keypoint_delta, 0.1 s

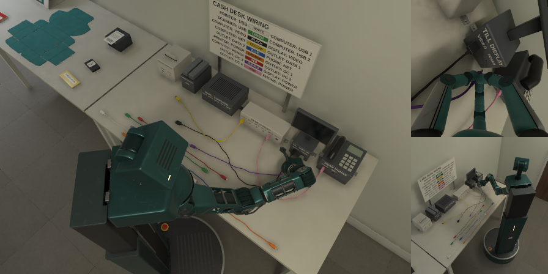R 406 1226 623, 47 67 58, 88 -37 -29, 2, tips 0 -12 152, 1 1 146, -12 7 152. Base. Camera 1292, -2 85 53, 100 3 0

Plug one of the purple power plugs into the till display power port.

R508511512495502501503499499t499520488i491495493m524482481 B500500500
